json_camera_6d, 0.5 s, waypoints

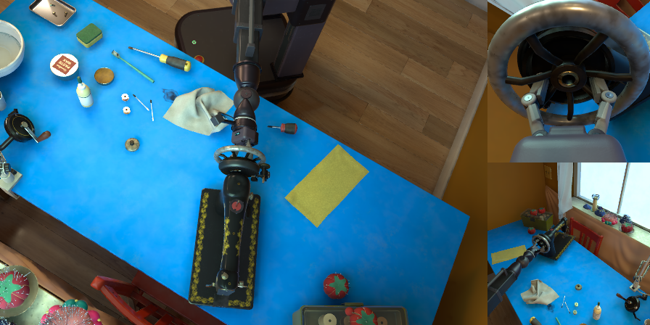R -7 7 1166, -8 92 -38, -68 23 70, 48. Camera 1250, 14 -38 -92
{"arm": {"position": [-0.007, 0.007, 1.166], "rotation": [-0.730, -0.311, -0.608, -0.679, 0.232, 0.697], "gripper": 0.048}}

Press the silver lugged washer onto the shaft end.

{"arm": {"position": [-0.008, 0.002, 1.169], "rotation": [-0.728, -0.321, -0.605, -0.680, 0.227, 0.697], "gripper": 0.048}}
